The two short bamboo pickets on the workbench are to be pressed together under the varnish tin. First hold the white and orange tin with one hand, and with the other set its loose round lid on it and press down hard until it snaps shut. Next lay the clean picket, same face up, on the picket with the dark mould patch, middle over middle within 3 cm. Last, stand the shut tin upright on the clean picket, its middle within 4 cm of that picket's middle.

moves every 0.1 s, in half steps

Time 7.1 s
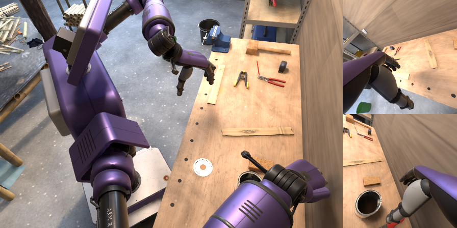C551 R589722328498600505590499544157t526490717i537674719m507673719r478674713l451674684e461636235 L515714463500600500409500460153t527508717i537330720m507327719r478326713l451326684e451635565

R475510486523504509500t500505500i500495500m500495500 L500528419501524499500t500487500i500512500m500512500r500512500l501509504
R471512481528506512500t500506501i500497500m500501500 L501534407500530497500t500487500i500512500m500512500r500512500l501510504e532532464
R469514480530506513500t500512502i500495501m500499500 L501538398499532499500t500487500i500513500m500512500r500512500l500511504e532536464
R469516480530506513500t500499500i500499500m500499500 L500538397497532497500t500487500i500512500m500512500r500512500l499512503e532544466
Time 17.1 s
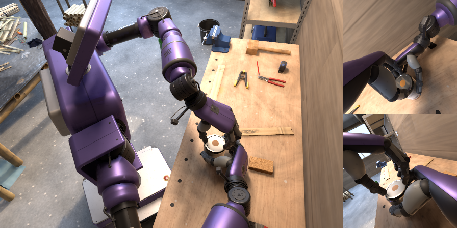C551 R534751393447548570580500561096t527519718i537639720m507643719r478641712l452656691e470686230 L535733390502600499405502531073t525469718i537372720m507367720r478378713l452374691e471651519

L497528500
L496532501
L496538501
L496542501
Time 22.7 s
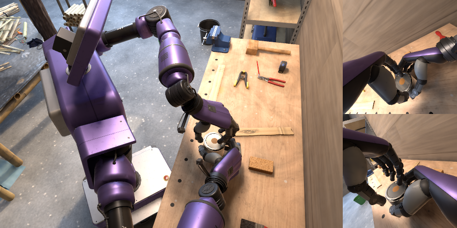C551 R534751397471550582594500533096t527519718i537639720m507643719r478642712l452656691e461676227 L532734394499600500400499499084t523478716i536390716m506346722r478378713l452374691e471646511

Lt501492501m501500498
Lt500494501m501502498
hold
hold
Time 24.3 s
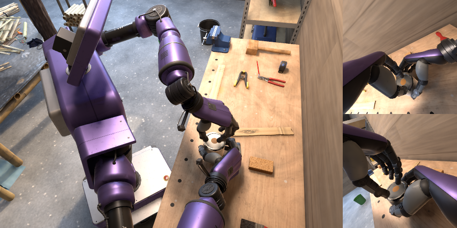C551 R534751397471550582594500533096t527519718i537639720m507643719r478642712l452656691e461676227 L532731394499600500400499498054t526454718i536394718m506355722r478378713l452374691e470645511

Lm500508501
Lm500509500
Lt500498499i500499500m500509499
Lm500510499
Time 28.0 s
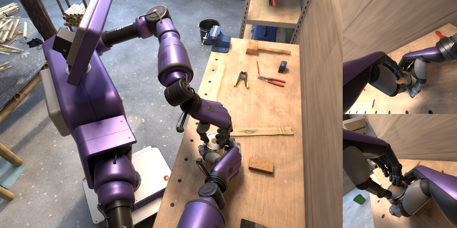C551 R534751397471550581594500533096t527519718i537639720m507643719r478642712l452656691e462675227 L531734394498600499400498498030t526446718i537390719m507389719r478378713l452374691e471646512

L496492499t499501499i499499501m500500501
Rt499529497i499483498m500491499r501496500 L497486500t499502499
R499498499 L499486499t500500499
Lt500500501m500500499
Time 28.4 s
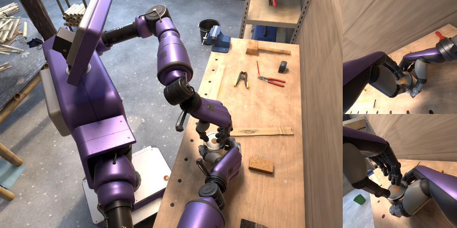C551 R534751397471550582594500533096t526519718i536639720m507643719r478642713l452656691e462676227 L531732394499600500400499498032t526447717i536389720m507389720r478378713l452374691e470645512

Lt500499501
hold
Lt501504500i500496500m500495500r500507500l500507500
L497500500499500499500t501513499i500488499m500487500r500498500l500499500
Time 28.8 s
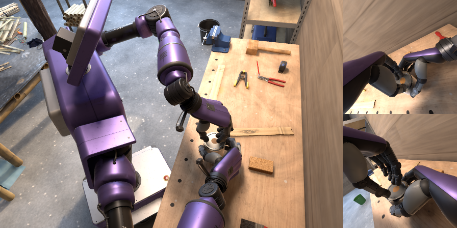C551 R534751397471550582594500533096t526519718i536639720m507643719r478642713l452656691e462676227 L531732394499600500400499499035t526449718i536387720m507387719r478381713l452377691e471645512

L499500499500498497500t501521500i500480500m500482500r500488500l500489500
L500500500t500518500i500482500m500483500r500485500l500485500
L501500499
L501500499
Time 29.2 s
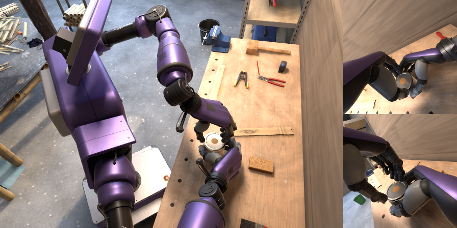C551 R534751397471550582594500533096t526519718i536639720m507643719r478642713l452656691e462676227 L532732394500600500400500498075t526468718i536367720m507368719r478366713l452363691e471645511

L501500499
L501500499
L501500499
hold
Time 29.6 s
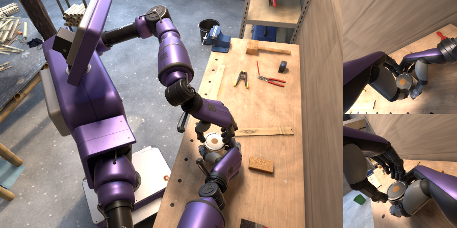C551 R534751397471550582594500533096t526519718i536639720m507643719r478642713l452656691e462675227 L533732394499600500400500498076t526469718i536367720m507367719r478366713l452363691e471646511

Rt501529497 L500500500
L501500499
L501500499
L501500499
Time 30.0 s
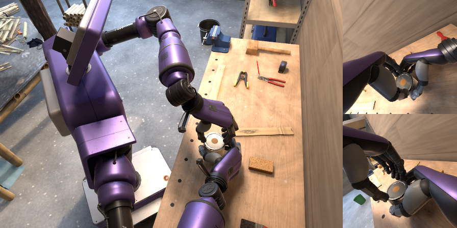C551 R534751397471550582594500533096t526519718i536639720m507643719r478642713l452656691e462675227 L533733394499600500400499498076t526469718i536367720m507367719r478366713l452363691e471646511

hold
L500500500
L501500499499500499500
L500504500e503512511
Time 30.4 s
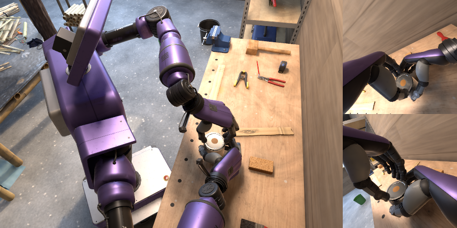C551 R534751397471550582594500533096t526519718i536639720m507643719r478642713l452656691e462676227 L534733394500600500400500498076t526469718i536367720m507367719r478366713l452363691e471646511

L497508500e503512511
L496508499e503512511
L497506497e503512509
Lm500499501e504518510
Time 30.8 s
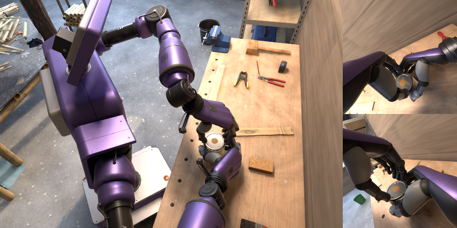C551 R534751397471550581594500533096t527519718i536639720m507643719r478642713l452656691e462675227 L534734395501600500400501498075t526469718i536367720m507368718r478366713l452363691e471646511

hold
hold
Lt500494500i500506500m500503501r500505500l500506500
Lm500504501
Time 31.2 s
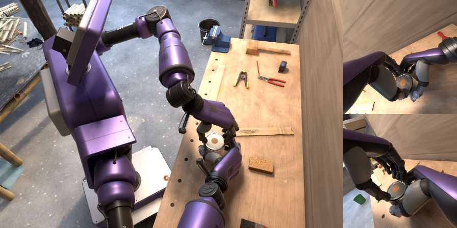C551 R534751397471550581594500533096t527519718i536639720m507643719r478642713l452656691e462675227 L535734395501600500400501497073t526468718i536370720m507369719r478369713l452366691e471646511

Lr500505500l500506500
Lt500499499i500501499m500505500r500505500l500506500
L494506497r500505500l500506500
Li500499500m501505500r500505500l500505500
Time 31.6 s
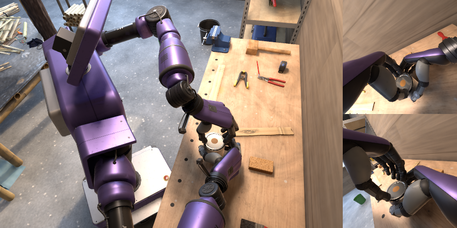C551 R534751397471550581594500533096t526519718i536639720m507643719r478642713l452656691e462675227 L535734395502600500400502498072t526469717i536372719m506371719r478375713l452373691e471646511

Lt500499500m501505500r500505500l500505500
Li500499500m500505500r500505500l500505500
Lm500505500r500505500l500505500
Lm500505500r500505500l500505500
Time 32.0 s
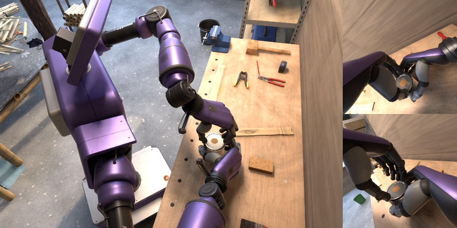C551 R534751397471550581594500533096t527519718i536639720m507643719r478642713l452656691e462675227 L535734394501600500400501498071t526469718i536371719m507374719r478381713l452379691e471646511

Li500499500r500505500l500505500
Lm500505500r500505500l500505500
Lr500505500l500504500
Li500499500m500504500r500505500l500504500
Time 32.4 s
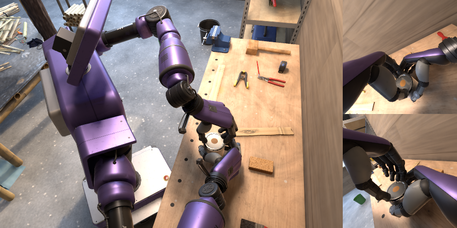C551 R534751397471550581594500533096t527519718i536639720m507643719r478642713l452656691e462675227 L535734394501600500400501498069t526469718i536370719m507377719r478388713l452385691e471646511

Lm500504500r500505500l500504500
Lm500504500r500505500l500504500
Li500499500r500505500l500504500
Lm500504500r500505500l500504500
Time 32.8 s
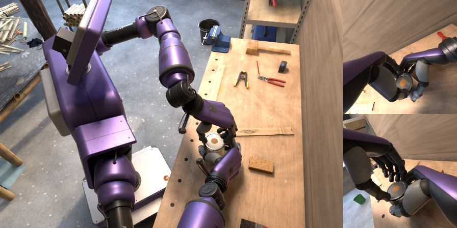C551 R534751397471550581594500533096t527519718i536639720m507643719r478642713l452656691e462675227 L535734394501600500400501498068t526469718i536369719m507380719r478394713l452390691e471646511

Lr500505500l500504500
Lm500504501r500505500l500504500
Lt501491499i500502500m500500501r500482500l500483500
Lt501480497i500507499m500502499
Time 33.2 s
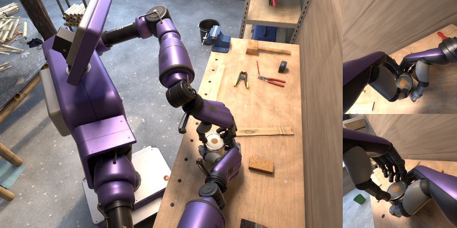C551 R534751397471550581594500533096t527519718i536639720m507643719r478642713l452656691e462675227 L534734394501600500400501498067t526468718i536370719m507381719r478389713l452384691e471646511

Lt502470495i500512498m500505498l500484500
Lt502468494i500511498
R493498498503500500500
R492498500
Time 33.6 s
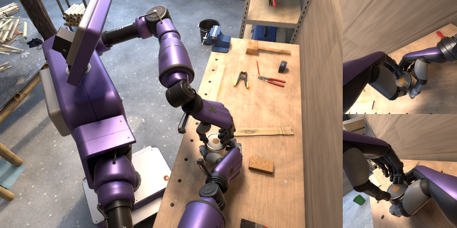C551 R535751397472550582595500532096t527520718i536640720m507644720r478643713l452656691e462676227 L533734394499600500400499498048t526457717i536380717m507386717r478379713l452375691e471646511

hold
hold
Lt503479495
L504502501
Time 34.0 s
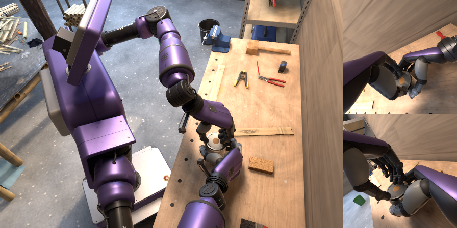C551 R535751397472550582595500532096t527520718i536641720m507644720r478643713l452656691e462676227 L533734394499600499400499498047t526456716i536381717m507386717r478379713l452375691e471646511

L504500501
L507496502
L507494502
Lt501482496i500507499m500507499r500502500l500502500
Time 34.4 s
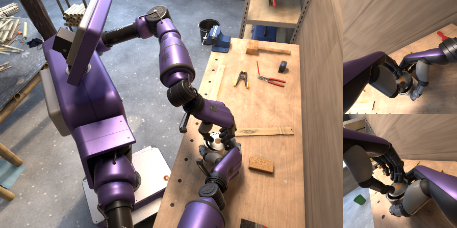C551 R534751397472550582595500533096t527520718i536640720m507644720r478642713l452656691e462676227 L534734394499600500400499498026t529437712i536382717m507386717r478379713l452375691e471646511

Lt500492499i500508500m500508500r500507500l500507500
Lt498517506i500495503m500498502r500503500l500503500
Lt498516506i500495503m500500502r500505500l500505500
Lt498512505i500499502m500501502r500505500l500505500
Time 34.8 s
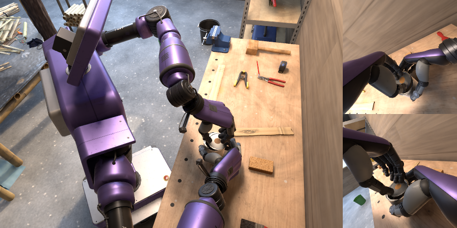C551 R534751397472550582594500533096t527520718i536640720m507644720r478642713l452656691e461676227 L534734394500600500400500498036t527447717i536382719m507389719r478384713l452381691e471646511

Rt500528497m501490498r500496500 Lt499500501
Lt500497500i500505500m500504500r500505500l500505500
L497498500t500496500i500505500m500505500r500505500l500505500
Li500505500m500505500r500505500l500505500
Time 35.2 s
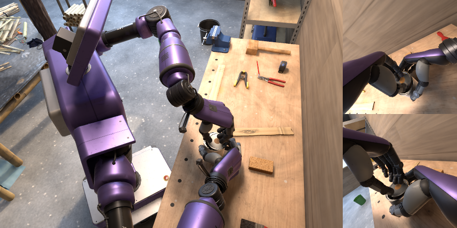C551 R534751397472550582594500533096t527520718i536640720m507644719r478642713l452656691e461676227 L534734395500600500400500498026t526444717i536388720m507396719r478392713l451388691e471646511

Lt500497500i500505500m500505500r500505500l500505500
Lt500497500i500505500m500505500r500505500l500505500
Lt500496500i500505500m500505500r500505500l500505500
Lt500496500i500506500m500505500r500505500l500505500
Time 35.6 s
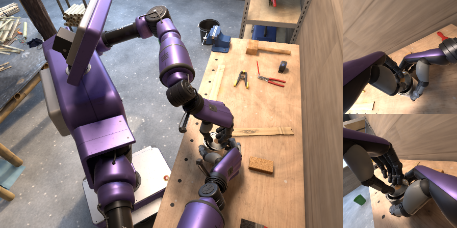C551 R534751397472550582594500533096t527520718i536640720m507644719r478642713l452656691e461676227 L534734395500600500400500498016t527440717i536395720m507402719r479398713l451394691e471646511

Lt500496500i500506500m500505500r500505500l500505500
Lt500496500i500506500m500505500r500505500l500505500
Lt500496500i500506500m500505500r500505500l500505500
Lt500496500i500506500m500503500r500505500l500505500
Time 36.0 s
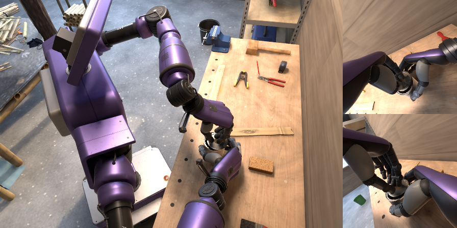C551 R534751397472550582594500533096t527520718i536640720m507644719r478642713l452656691e461676227 L534734395500600500400500498004t527435718i536402720m507408719r478404713l451400691e471646511

Lt499496500i500506500r500505500l501505500
L497502500t499496500i500506500
L497506500t500496500
L496506499t500495500
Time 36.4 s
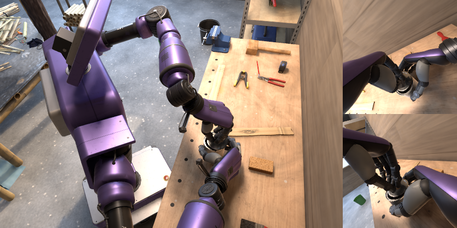C551 R534751397472550582594500533096t527520718i536640720m507644719r478642713l452656691e461676227 L534734395500600499400500498000t526431718i536408720m507409719r478408713l452405691e471646512

L493506498t501494498i500504498m500502499
L490506498t502484494i500509496m500504498
L486506500t503476491i499514494m501506497
L486504500t503474490i499515494m501506497
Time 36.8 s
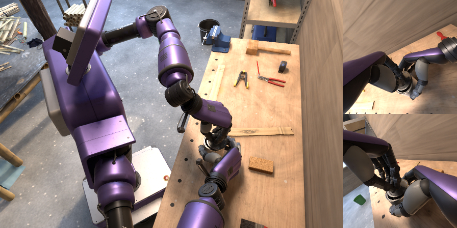C551 R534751397472550582594500533096t527519718i536640720m507644719r478642713l452656691e462676227 L533734395501600499400501498000t526426716i537409719m507412718r478408713l452405691e471646512

L484504498t503476491
L486504500m500504498
Li498515494
hold
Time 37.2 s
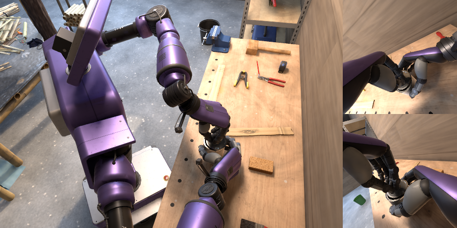C551 R534751397472550582594500533096t527519718i536639720m507643719r478642713l452656691e461676227 L531734395501600499400501498000t526425716i537409719m507412718r478408713l452405691e471646512

hold
Rt500518499i500490499m500494499r500498500 L497498500t503481493i498512495m500501499r499497500l499498500
Rt500503500i500498500m500499500r500499500 L497492500t501504499i500493500m500492501r499482502l498485502
Rt500499500i500501500m500501500r500501500l500501500 L497490500t500533502i502466502m499457506r499462502l499472502
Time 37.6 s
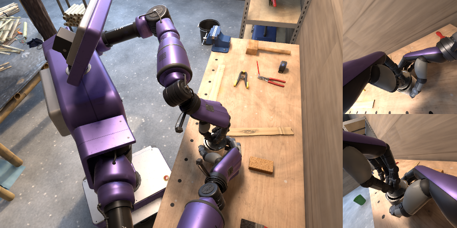C551 R534751397472550582594500533098t526518718i537640720m507644719r478642713l452656691e461676227 L531733395500600499400500498000t526426715i537405719m507408718r477397714l451396692e471646512

Rt500498500i500503500m500503500r500503500l500503499 L499490499t500546502i502462501m499457502r500457500l498461500
Rt500497500i500504500m500504500r500504500l500504499 L500494500t500541502i500463501m500470500r501473498l501470499
Rt500495500i500509500m500506500r500507500l500507497 L501498499t500523500i499481499m501485497r501488498l501481498
R499500493t500489500i500514500m500510500r500512500l500510496 L503500500i499491499
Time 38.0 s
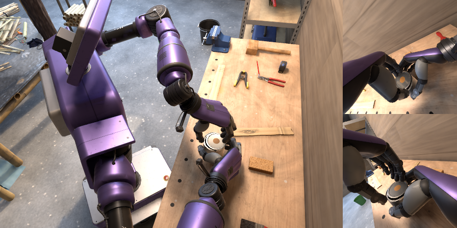C551 R534751397472550582594500533109t526513718i537647720m507649719r478648713l453658690e461676227 L532733395500600500400500498083t526473718i538362720m507366720r478362713l451359692e471646512

R502500490t500492500l499509497 L503498500t500503500
R503500483t500496500l499506498 L501498499i499500499
R505498479l499500500 L501498499
R505498476l500496502 L501498499
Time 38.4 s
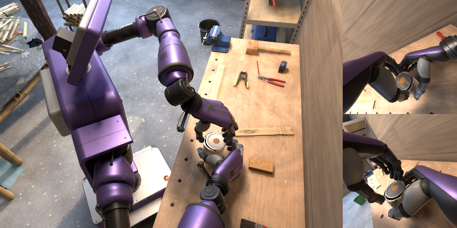C551 R535751394472550582594500533123t526507718i537656720m507656719r478657713l451664688e458679226 L533733395500600500400500498086t526475718i537362719m507362719r478361713l451358691e471646512

R505498476l500495502 L501498499
R505498476 L501498499
R505498479 L501498499
R504498485 L501498499
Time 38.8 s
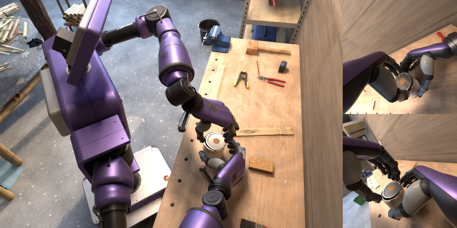C551 R537750389472549582594500533123t526507718i537656720m507656719r478657713l452660690e452682225 L534733395500600500400500498086t526475718i537362719m507362719r478361713l451358691e471646512

R500500489 L501498499
L501498499
L501498499
R499498499 L501498499
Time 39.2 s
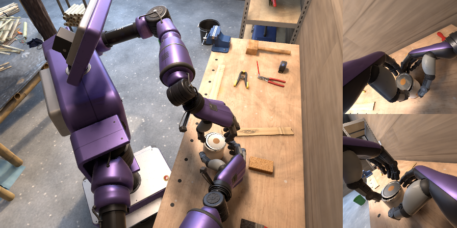C551 R537750389472549582594500533123t526507718i537656720m507656719r478657713l452660690e451682225 L535733395500600500400500498086t526475718i537362719m507362719r478361713l451358691e471646511

L501498499
L501498499
L501498499
L501498499
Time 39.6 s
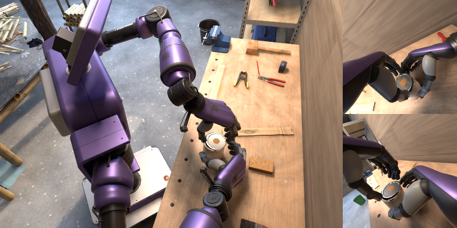C551 R537750389472550582594500533123t526507718i537656720m507656719r478657713l452660690e451682225 L535733394500600500400500498086t526475718i537362719m507362719r478361713l451358691e471646511

L501498499
L501498499
L501498499
L500498500
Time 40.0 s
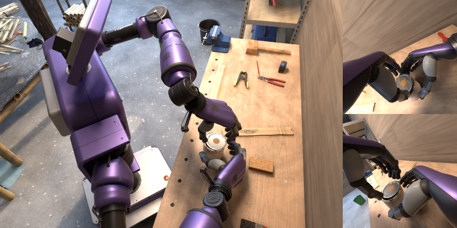C551 R537750389472549582594500533123t526507718i537656720m507656719r478657713l452660690e451682225 L536732394500600500400500498086t526475718i537362719m507362719r478361713l451358691e471647511

hold
hold
hold
L496506499501502499500
L496512499e503510506
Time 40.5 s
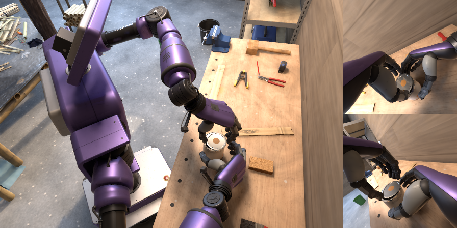C551 R537750389472549582594500533123t526507718i537656720m507656719r478657713l452660690e451682225 L536734395500600500400500499086t526475718i537362719m507362719r478361713l451358691e471647511

L497512497
L499506499
L497504500
hold
hold
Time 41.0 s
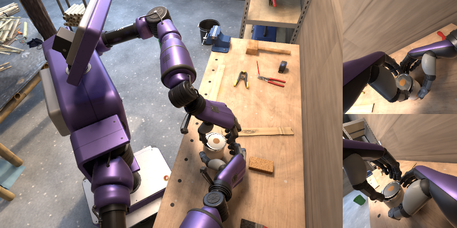C551 R537750389472549582594500533123t526507718i537656720m507656719r478657713l452660690e451682225 L536735394501600500400501499087t526475718i537362719m507362719r478361713l451358691e471647511

Lt500494500i500505500m500505500r500505500l500505500
hold
Lt500499500i500505500r500505500l500505500
Li500505500m500505500r500505500l500505500
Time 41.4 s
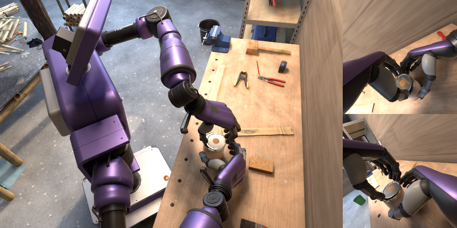C551 R537750389472549582594500533123t526507718i537656720m507656719r478657713l452660690e451682225 L536735394501600500400501499080t526473718i536367719m507366719r478366713l452363691e471647511

Li500505500m500505500r500505500l500505500
Li500505500m499500500r500505500l500505500
Li500505500m500499500r500506500l500505500
Li500505500r500506500l500505500
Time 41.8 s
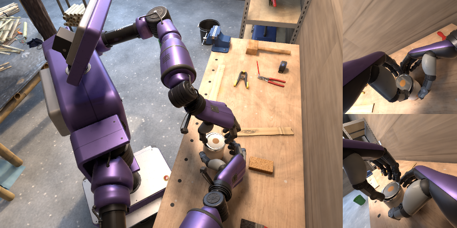C551 R537750389472549582594500533123t526507718i537656720m507656719r478657713l452660690e451682225 L536735394501600500400501499079t526474718i536372719m507366719r478373713l451370691e471647511

Lr500506500l500505500
Lt500496500i500501500m500501500r500499500l501500500
Lt501489499i500503499m500503499r500498500
Lt501484498i500506499m500504499l500498500
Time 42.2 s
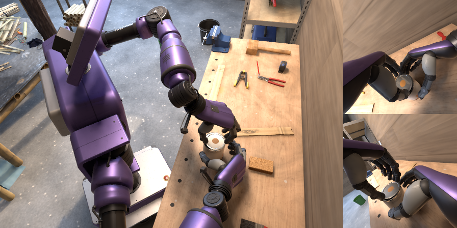C551 R537750389472549582594500533123t526507718i537656720m507656719r478657713l452660690e451682225 L536735394501600500400501499074t526470718i537373719m507368719r478374713l452371691e471647511

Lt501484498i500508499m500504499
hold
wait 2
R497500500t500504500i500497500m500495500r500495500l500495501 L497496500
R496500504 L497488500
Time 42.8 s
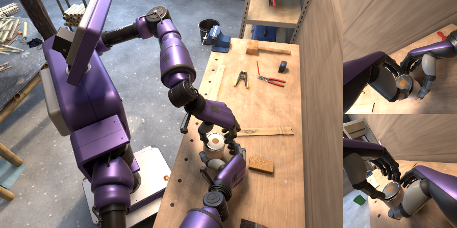C551 R537750389472549582594500533119t526509718i537655720m507654719r478654713l452656691e451682225 L536734395501600500400501499074t526470717i537372720m507367719r478374713l452371691e471647511

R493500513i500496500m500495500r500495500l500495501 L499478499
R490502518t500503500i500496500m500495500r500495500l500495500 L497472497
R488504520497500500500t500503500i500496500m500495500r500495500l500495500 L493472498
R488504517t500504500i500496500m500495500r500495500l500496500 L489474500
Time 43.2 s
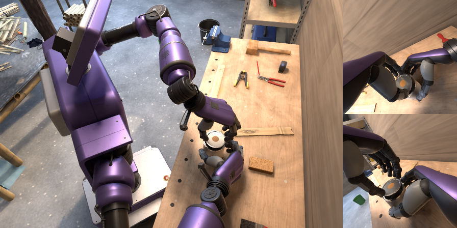C551 R535751393472550582595500533110t526513718i537650720m507647719r478648713l452650691e456679226 L536729394500600500400500499073t526469717i537373720m507367719r478374713l452371691e470645511

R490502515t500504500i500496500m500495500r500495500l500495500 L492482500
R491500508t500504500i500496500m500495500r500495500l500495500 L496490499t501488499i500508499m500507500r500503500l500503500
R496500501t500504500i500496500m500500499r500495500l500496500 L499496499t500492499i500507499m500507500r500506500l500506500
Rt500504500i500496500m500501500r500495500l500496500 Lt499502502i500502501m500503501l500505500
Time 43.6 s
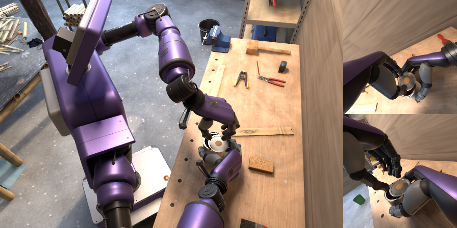C551 R534751396472550582594500533102t526517718i536645720m507645719r478642713l452644691e460676227 L535727395501600500400501499044t528451715i537386718m507376719r478379713l452375691e470643511

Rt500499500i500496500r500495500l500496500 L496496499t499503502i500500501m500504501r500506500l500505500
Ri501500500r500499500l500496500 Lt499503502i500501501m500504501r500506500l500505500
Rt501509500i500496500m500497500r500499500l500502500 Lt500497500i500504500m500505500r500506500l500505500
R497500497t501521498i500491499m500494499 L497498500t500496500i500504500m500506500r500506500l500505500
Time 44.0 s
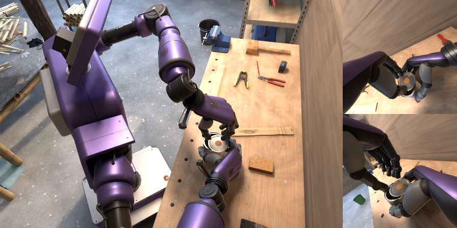C551 R534751396471550582594500533100t526518718i537643720m507645719r478640713l452642691e460676227 L535727394500600500400500499044t527454718i537387719m507381719r478386713l452381691e470643511

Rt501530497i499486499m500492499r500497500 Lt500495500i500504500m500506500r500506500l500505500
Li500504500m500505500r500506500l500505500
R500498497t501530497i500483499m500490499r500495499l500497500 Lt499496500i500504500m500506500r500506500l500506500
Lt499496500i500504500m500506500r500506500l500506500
